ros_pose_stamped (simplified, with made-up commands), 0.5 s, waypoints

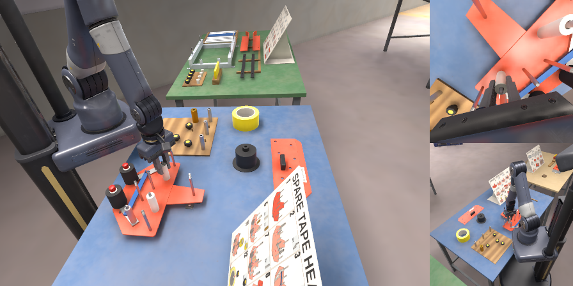R 162 -281 66, 0 0 -100, -94 -35 0, 22. Base. Camera 22 -921 625, 37 70 -61, 84 -53 -9
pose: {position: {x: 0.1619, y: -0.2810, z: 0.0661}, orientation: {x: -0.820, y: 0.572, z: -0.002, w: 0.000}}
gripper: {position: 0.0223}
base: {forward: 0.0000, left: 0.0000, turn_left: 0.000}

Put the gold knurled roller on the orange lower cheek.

pose: {position: {x: 0.1620, y: -0.2812, z: 0.0741}, orientation: {x: -0.821, y: 0.572, z: -0.003, w: 0.000}}
gripper: {position: 0.0323}
base: {forward: -0.0001, left: 0.0000, turn_left: 0.000}
